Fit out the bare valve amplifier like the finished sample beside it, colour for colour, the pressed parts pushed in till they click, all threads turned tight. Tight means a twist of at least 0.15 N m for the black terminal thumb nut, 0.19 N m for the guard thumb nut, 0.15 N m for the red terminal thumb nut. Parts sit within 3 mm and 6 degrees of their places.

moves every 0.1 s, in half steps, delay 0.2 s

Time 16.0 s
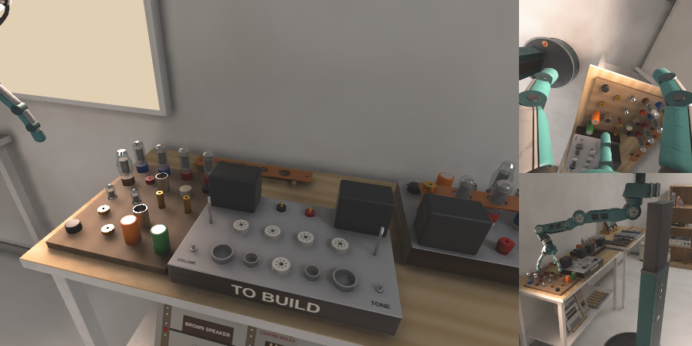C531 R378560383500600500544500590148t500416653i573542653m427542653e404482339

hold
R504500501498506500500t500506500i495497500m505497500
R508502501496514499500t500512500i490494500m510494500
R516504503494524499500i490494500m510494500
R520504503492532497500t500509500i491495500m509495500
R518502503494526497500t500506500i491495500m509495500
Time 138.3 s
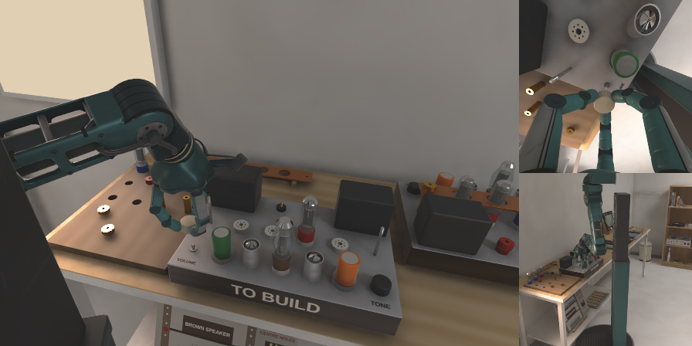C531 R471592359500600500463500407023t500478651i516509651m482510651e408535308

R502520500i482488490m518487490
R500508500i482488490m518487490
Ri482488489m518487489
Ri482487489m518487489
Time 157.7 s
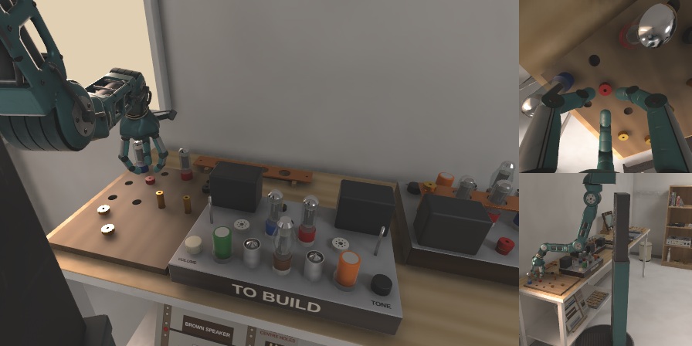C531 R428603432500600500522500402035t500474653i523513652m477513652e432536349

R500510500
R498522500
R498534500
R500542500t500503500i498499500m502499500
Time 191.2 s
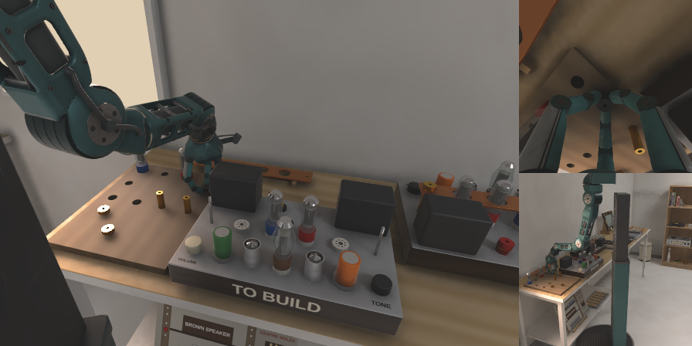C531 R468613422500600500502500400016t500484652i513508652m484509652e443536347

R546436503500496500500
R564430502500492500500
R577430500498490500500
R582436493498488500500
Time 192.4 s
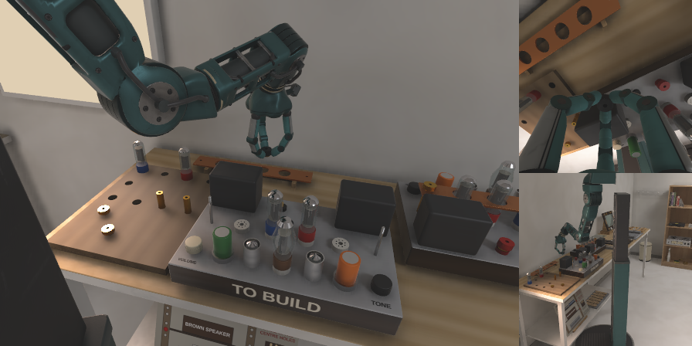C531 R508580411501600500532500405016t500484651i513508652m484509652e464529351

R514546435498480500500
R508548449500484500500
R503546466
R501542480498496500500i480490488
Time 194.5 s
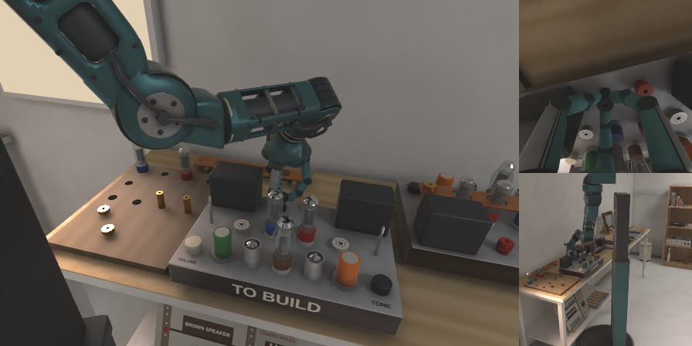C531 R515597392500600500551500414016t500484651i513508652m484509652e468530344

R500508500i480491488
R500508500i480491488
Ri480491489
Ri480491488m521487486
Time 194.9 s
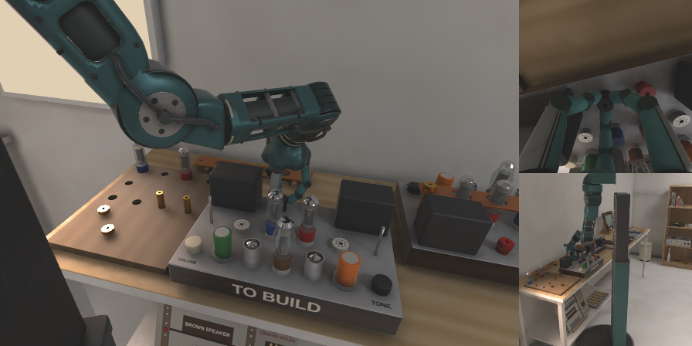C531 R515599392500600500552500414016t500484651i513508652m484509652e468530344

Ri480491488m521487486
Ri480491488m521487486
Ri480491488m521487486
Ri480491489
Rt499514493i480491489
Rt499514493i480491489
Rt500511495i484493492m516490491
Rt500504498i494498497m506496497
Rt500499500i501500500m499500500
Rt500499500
Rt500498500i501501500m499501500
Rt500498500i502501500m499501500
Rt500497500i503502500m497502500
hold
Rt500498500i503502500m498501500
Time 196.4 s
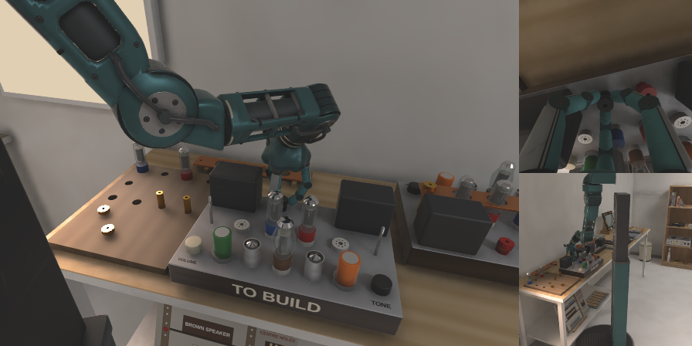C531 R515600392500600500551500414022t500481652i516509652m482511652e468530344

Rt500498500i503502500m501500500
Rt500498500m501500500
R509502507
R512504516
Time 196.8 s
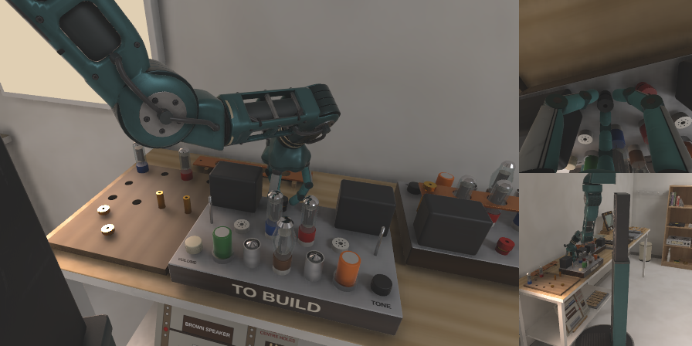C531 R515600392500600500551500414028t500479652i519511652m479512652e468530344

R495502521
R475500520t500499501
R470502509m505497499
R481500491m505497499
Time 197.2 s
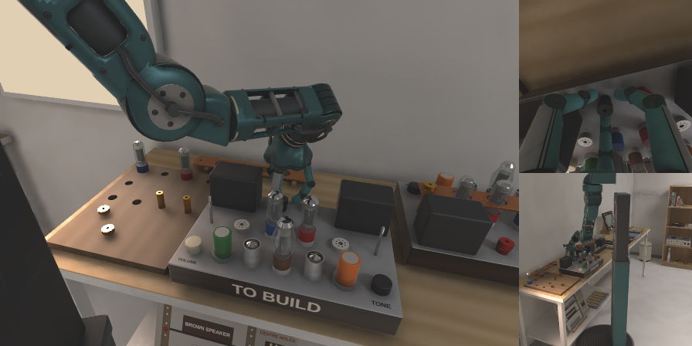C531 R516600394500600500551500414033t500477652i520512652m475514653e470528346

R491500468m502499500
R499500453m499500500
R503502454
R504502464t500501499i496498499
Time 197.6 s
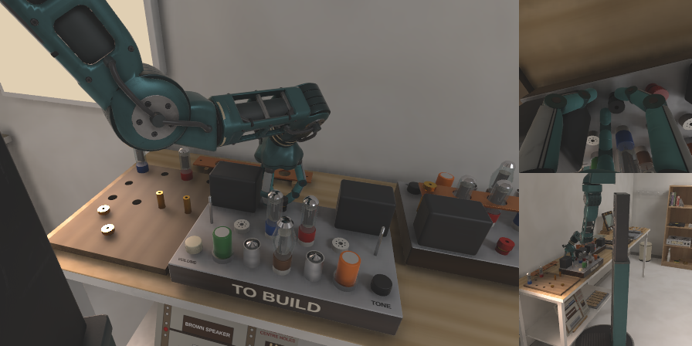C531 R512600394501600500552500414032t500476653i523513653m480511652e465531344

R517498493i498499499
R532500513i499500500
R541500525
R540500527t500504499
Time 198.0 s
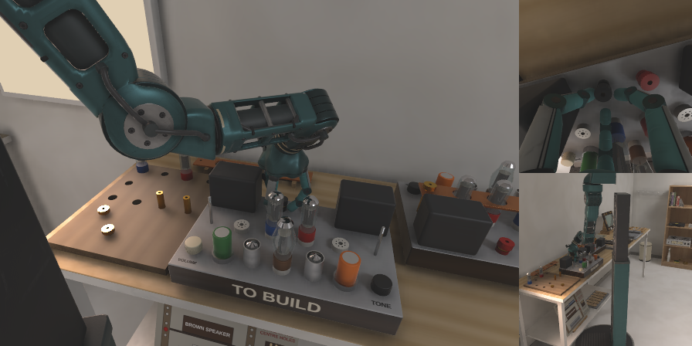C531 R514600387500600500551500414031t500475653i520512652m480512652e466531341

R515500523t500505499
R485500520
R462498520t500500501
R452498523t500499500m502499500
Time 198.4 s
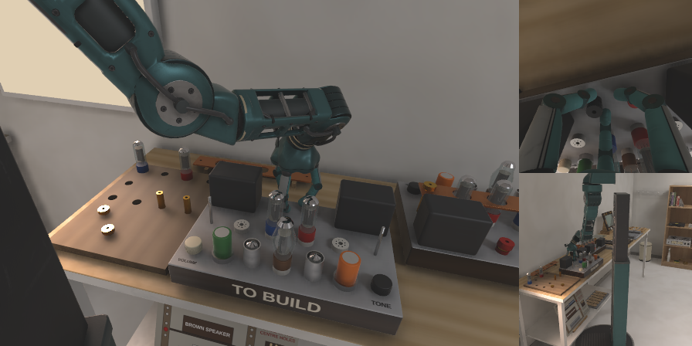C531 R520601392500600500551500414030t500477652i520512653m479512652e472527346

R464500512m506497499
R483500493m505497499
R495502469m502499499
R501500454
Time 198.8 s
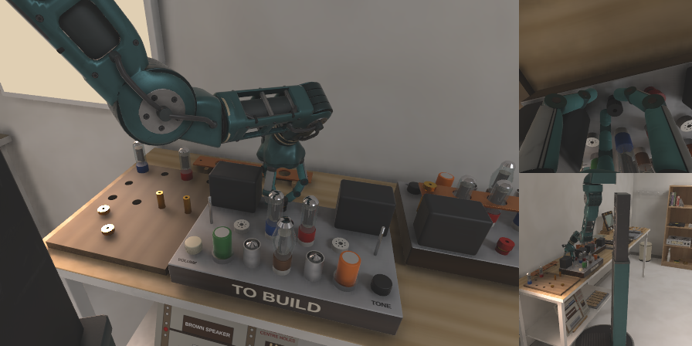C531 R512600395501600500552500414031t500476652i520512653m478512653e467530345

R504502452m499500500
R504502464t500501500
R517500493
R534498517
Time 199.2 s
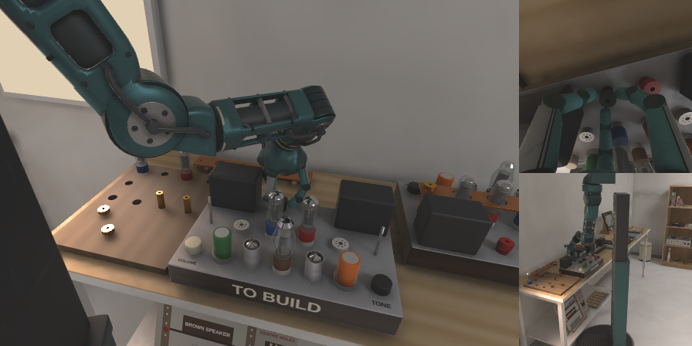C531 R513600389500600500551500414031t500476652i521512653m480511652e464532341

R542500527
R540500527t500504499
R515500523t500505499
R483498520t500502500
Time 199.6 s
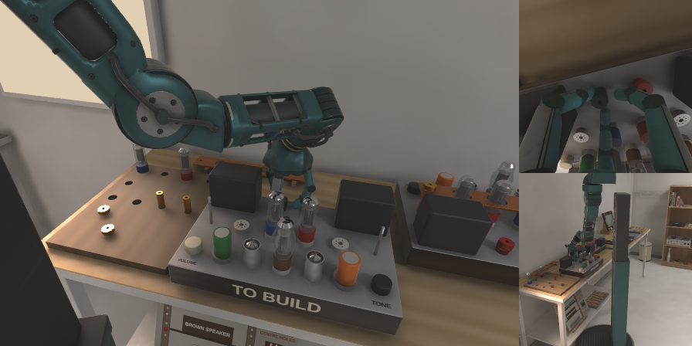C531 R517600390500600500552500414032t500473653i520512653m480512652e470529344

R462498520t500499500
R452498523t500499500
R464500512m505497498
R481500493m506497498
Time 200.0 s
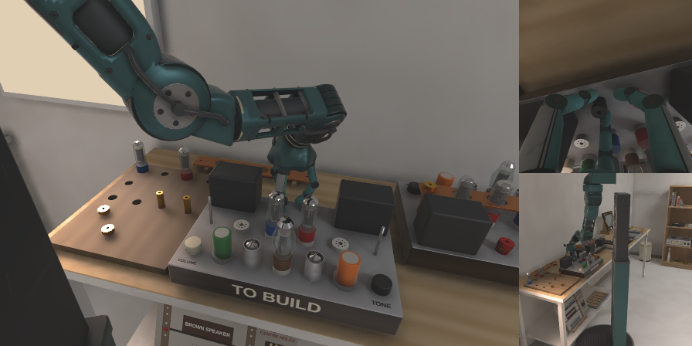C531 R517600393500600499551499414033t500477653i520512653m475514654e470528346

R495502469m502499499
R503500454
R504502452m499500500
R503502466
